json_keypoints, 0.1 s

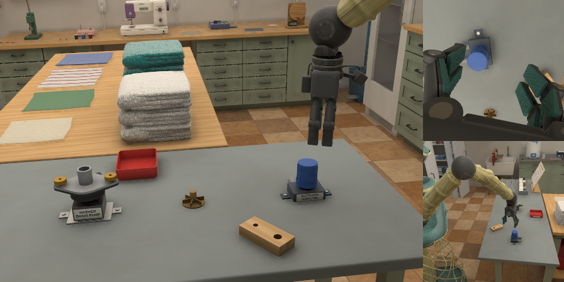R 712 -151 180, 0 1 -100, -79 62 1, 85. Base. Camera -74 411 563, 86 -33 -39, -37 -93 -3
{"arm": {"points": [711.9, -152.6, 300.3, 753.5, -183.7, 180.1, 670.6, -119.0, 180.6]}, "base": [0.0, 0.0, 0.000]}

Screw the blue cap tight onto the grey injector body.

{"done": true}
